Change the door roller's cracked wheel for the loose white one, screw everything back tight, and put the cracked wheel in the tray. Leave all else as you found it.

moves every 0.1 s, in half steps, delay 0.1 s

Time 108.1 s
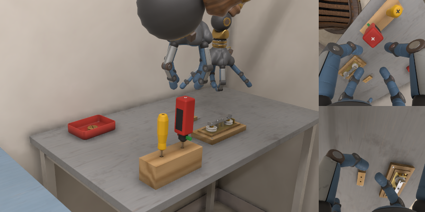C519 R562602597500600500515500401026t500477663i646500657m500523663r354500658e627452616 L521565490500600501427500432071t500550679i541500679m500459680r459500679e505508388

L494498448t500497499i492500498m500507498r508500498e490470454
L496514463t500499500i498500500m500501500r502500500
L499524481t500499500
L502518492t500494499i495500498m500505498r505500498
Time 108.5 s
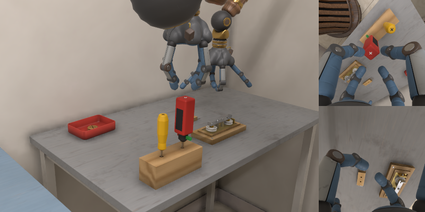C519 R562602597500600500515500401026t500477663i646500657m500523663r354500658e628452616 L519564480500600500426500432056t500541678i535500678m500465678r465500678e503503377

Lt500499500i501500500m500499500r499500500
Lt500499500i499500500m500501500r502500500
Lt500496498i494500498m500506498r506500498
Lt500499500i500500501m500499500r500500501
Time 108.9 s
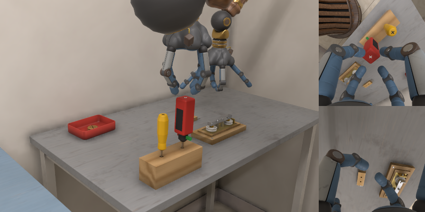C519 R562602597500600500515500401026t500477663i646500657m500523663r354500658e627452616 L519567480500600500426500432053t500538678i535500678m500466678r465500678e504504377

Lt500500501i504500501m500496501r496500501
hold
hold
L504506500
